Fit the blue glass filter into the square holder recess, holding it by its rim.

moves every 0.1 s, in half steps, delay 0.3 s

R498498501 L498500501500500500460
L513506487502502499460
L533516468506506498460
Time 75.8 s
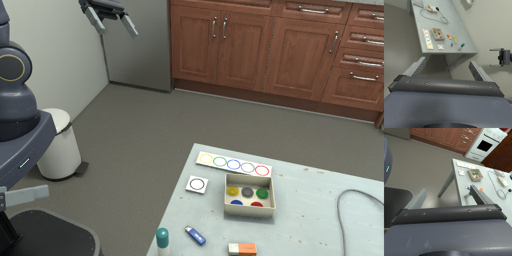C539 R428607339551553568585458469110e341526317 L451585456553548429443458429110e364519459

L554526446512512496500
L567534433516516495460
L571538429518518493460
L574540427519520492463
L576540425521522491500
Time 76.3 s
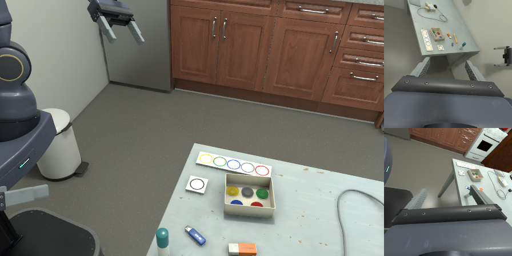C539 R428607339551553568585458469110e341526317 L461590446548551429437465431075e370520464

L576542425521526491500
L574544427521528491500
L573544428521528491500
R497500500 L572544426521528491500
L570546428521530491500
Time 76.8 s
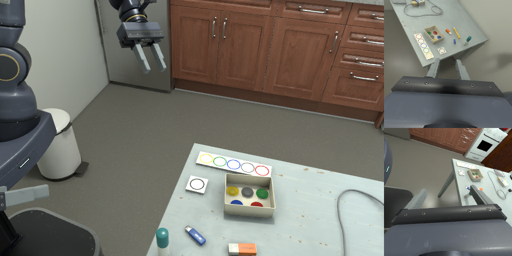C539 R428607339551553568585458469110e341526317 L481601427537561430421480442038e392524474

L573550428521532491500
L570550430518532490500
L570554430516532492500
L568556432516532492500
L568558432516532492500
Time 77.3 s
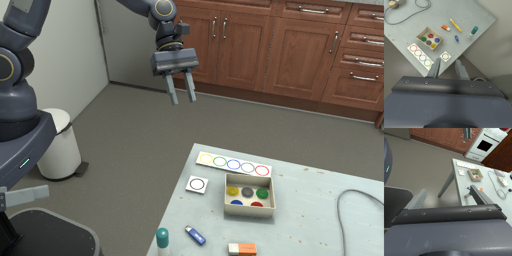C539 R428607339551553568585458468110e341526317 L501615407521572434406496466038e420536471

L566558436514530491500
L565562437511528494500
L563564438509526495500
L559562442509524495500
L549556452506520495500
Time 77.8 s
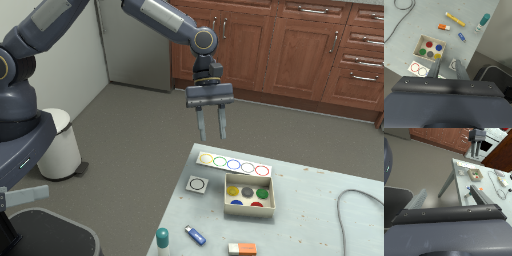C539 R428607339551553568585458469110e340526317 L517628392509578438401504491038e444554456

L541550459505516496500
L535544467503512497500
L522528477503508497500
L510514490
L502500499
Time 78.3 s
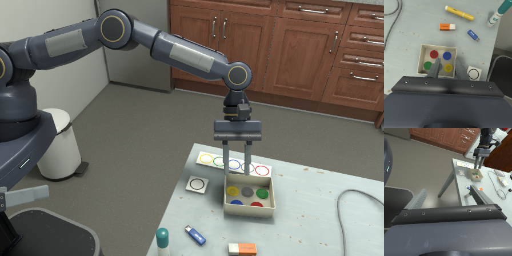C539 R428607339551553568585458469110e340526317 L530643380500581442401506508038e456581438

hold
hold
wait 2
L494496502
hold
hold
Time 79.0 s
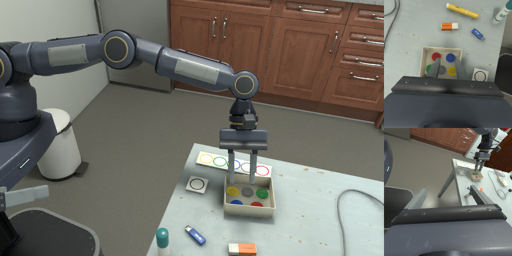C539 R428607339551553568585458469110e340526317 L531645378500582443401507510038e457586435

hold
L497524500
L497548497
L496552498
L493536501
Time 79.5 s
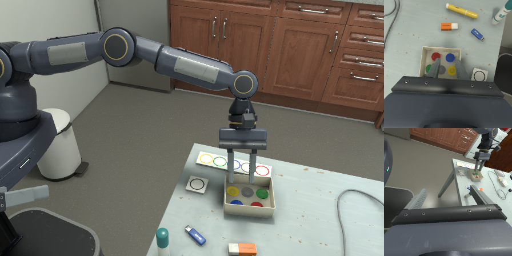C539 R428607339551553568585458469110e340526317 L531645378500582443401507510038e457585435

L484516505500500503500
L475506505501500507500
L474498503500500510500
L474498503500500510500
L483498504
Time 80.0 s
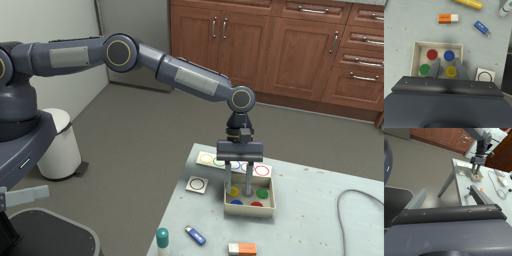C539 R428607339551553568585458469110e340526317 L529655378499582443401505510038e457587437

L493498501
L501498486
L509500472
L505500478
hold
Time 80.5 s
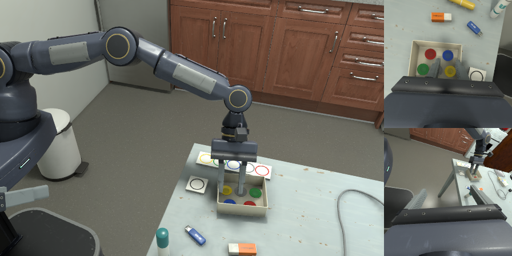C539 R428607339551553568585458469110e340526317 L525655379494582443400500510038e457586437

L498496501
hold
hold
L496512501
L494522502
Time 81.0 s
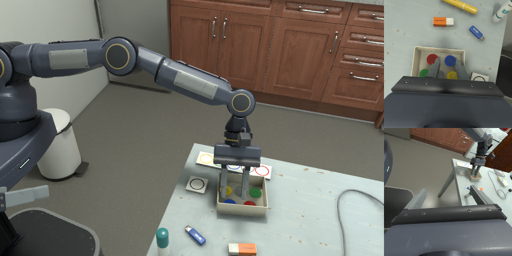C539 R428607339551553568585458469110e340526317 L527655375494582443400500510038e457590433

L492520496
R498498501 L493508488
L495500484
L496498485
L495498491
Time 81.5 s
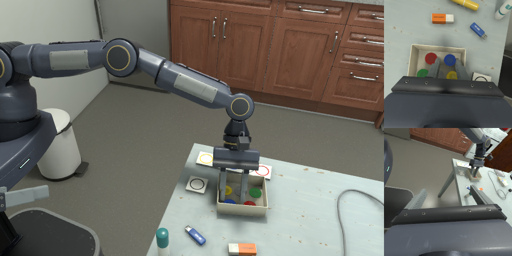C539 R428607339551553568585458469110e340526317 L526658374494582443400500510038e457591433

hold
hold
hold
L498498501500500500497
hold
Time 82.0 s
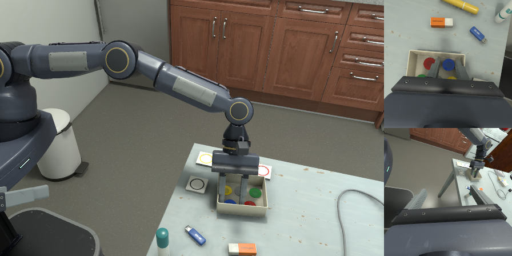C539 R428607339551553568585458469110e340526317 L525658372494582443400500510038e457591432

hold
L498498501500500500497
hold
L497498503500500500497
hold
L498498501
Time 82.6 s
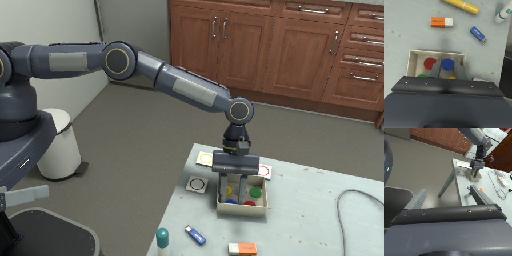C539 R428607339551553568585458469110e340526317 L526658372494582443400500510032e457592432

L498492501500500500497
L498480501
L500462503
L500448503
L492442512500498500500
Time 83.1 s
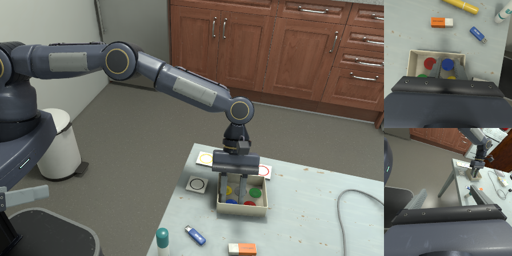C539 R428607339551553568585458469110e340526317 L526657372494582443400500510031e457591432

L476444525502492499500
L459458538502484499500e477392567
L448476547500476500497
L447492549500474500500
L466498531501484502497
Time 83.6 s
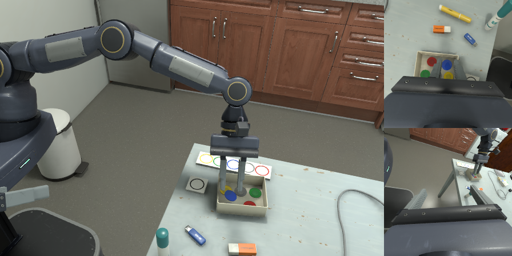C539 R428607339551553568585458469110e340526317 L522645376498582443400500504028e454574439

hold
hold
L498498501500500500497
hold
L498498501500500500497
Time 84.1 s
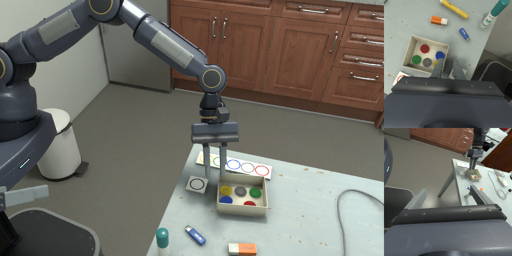C539 R428607339551553568585458469110e340526317 L515644383504583444400500492025e449562448

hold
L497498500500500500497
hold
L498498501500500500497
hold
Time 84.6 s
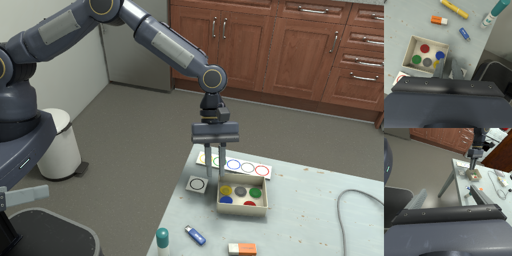C539 R428607339551553568585458469110e340526317 L515644383504583444400500492016e449562448

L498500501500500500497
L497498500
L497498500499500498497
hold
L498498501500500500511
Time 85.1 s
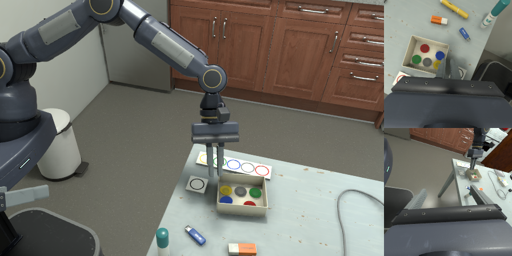C539 R428607339551553568585458469110e340526317 L515644383504583444400500492010e449562448

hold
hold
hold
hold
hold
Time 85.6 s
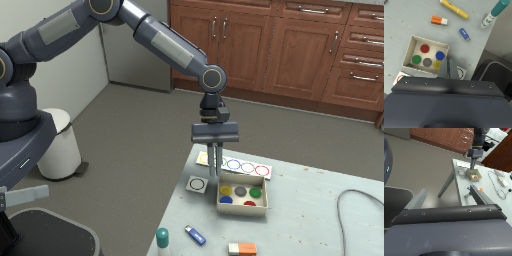C539 R428607339551553568585458469110e340526317 L515644383505582444400500492014e449562448

hold
L500502500500508500500
L504508499500518500500
L509512498499524498500
L509514498497526500500
L505526496498518501500
L499544493
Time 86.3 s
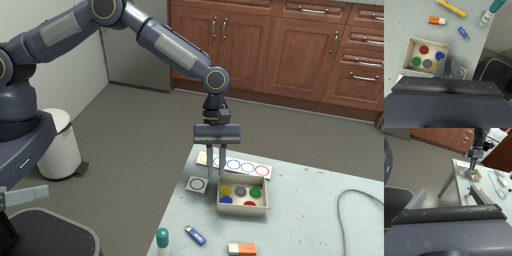C539 R428607339551553568585458469110e340526317 L516645382499582443400500502016e451567447

L497550490
L495546491
L497528493
hold
hold
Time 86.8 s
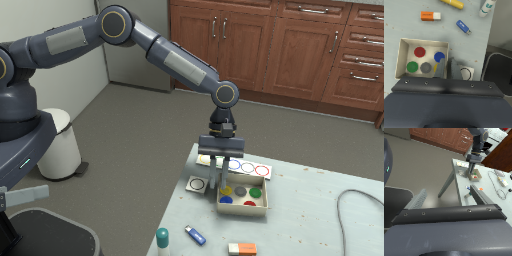C539 R428607339551553568585458469110e340526317 L517655380494582443401499510016e455576444

L498498501
hold
L496502501
L493504498
L492508496
L494512492
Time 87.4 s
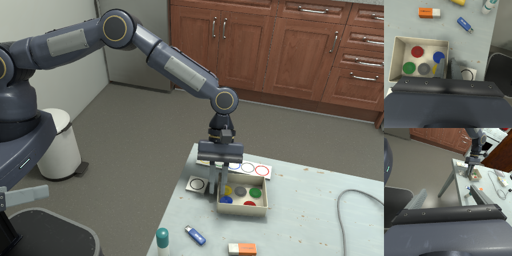C539 R428607339551553568585458469110e340526317 L517657380494582443400499510016e455577444

L496510495
hold
hold
L498500501
L500498500
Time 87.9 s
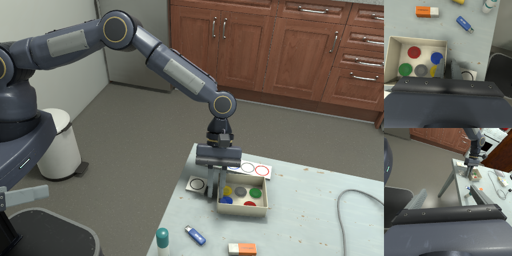C539 R428607339551553568585458469110e340526317 L516659379494582443400500510016e455577443

L502498496
L504498492
L504498489
L502498490
L502496490
L502494490
hold
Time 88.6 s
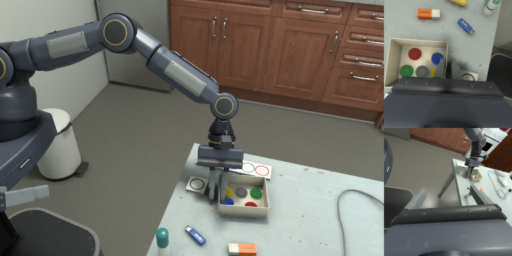C539 R428607339551553568585458469110e340526317 L517659377494582443400499510016e456579441

hold
hold
L495498504499496498500
L492500506499492498500
L492500506500492500500
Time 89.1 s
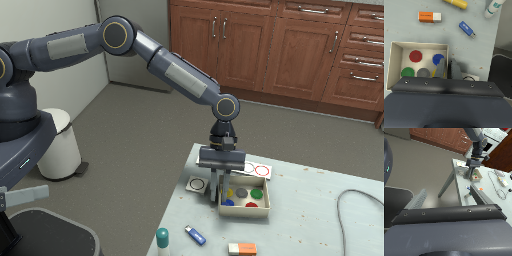C539 R428607339551553568585458469110e340526317 L518658375494582443400499510016e456579440

L495502504
L499502498
L499500496
L498498494
L498498494
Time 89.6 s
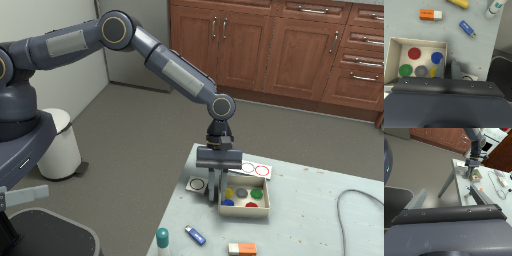C539 R428607339551553568585458469110e340526317 L517659376497582443400500506016e455577442

L497498493
L497498493
L497498493
L498498494
L499498496
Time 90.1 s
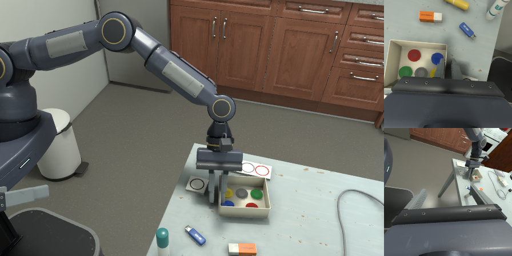C539 R428607339551553568585458469110e340526317 L517659374497582443400500506016e455577441

hold
hold
hold
hold
hold
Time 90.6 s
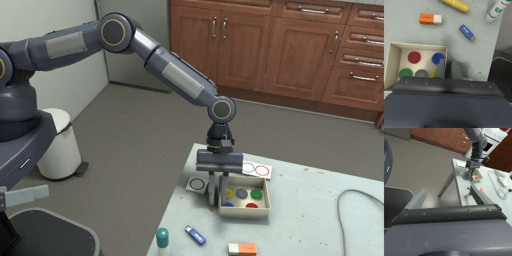C539 R428607339551553568585458469110e340526317 L517659373496582443400500506016e455578440

L497498503484498500500
L497496503470498501500
L497496505460498502500
L497496500463500502500
L499496496476500502500
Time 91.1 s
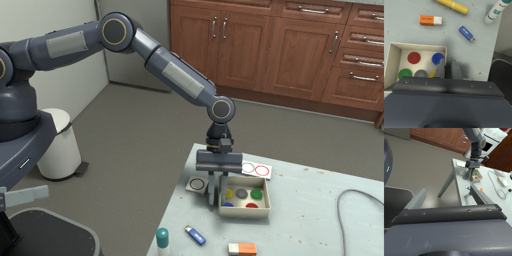C539 R428607339551553568585458469110e340526317 L517659374497576435400500505016e456579445

L500496490490500500500
L501498492
L503498497
L506496501
L507496499
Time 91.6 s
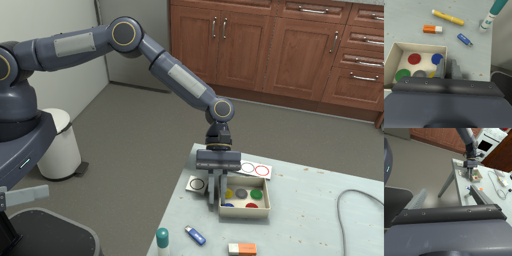C539 R428607339551553568585458469110e340526317 L517658372496563422400500505016e457585451

L506496498
L507498499
hold
hold
hold
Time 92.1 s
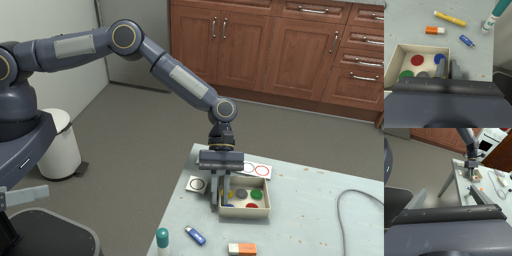C539 R428607339551553568585458469110e340526317 L519658372496563423400500505016e458587450

hold
hold
hold
L498498501504498499500
L497496503512498498500
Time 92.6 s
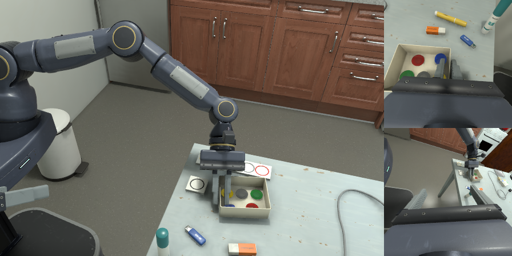C539 R428607339551553568585458469110e340526317 L519658372496563423400500505016e458587449

L493494503523500500500
L491494505533500499500
L491496508540500498500
L491498508542500497500
L494498508540500498500
